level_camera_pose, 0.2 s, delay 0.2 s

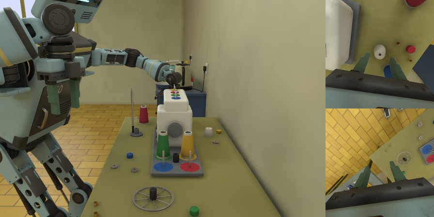R -246 174 642, 0 100 0, 43 0 90, 56. L 66 442 1478, 0 100 0, -9 0 100, 58. Base. Camera 517, 0 27 96, 100 0 0
R439543410500600500543500590056 L516610620500600500491500600058 B500500500

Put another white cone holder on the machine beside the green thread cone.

L516620620
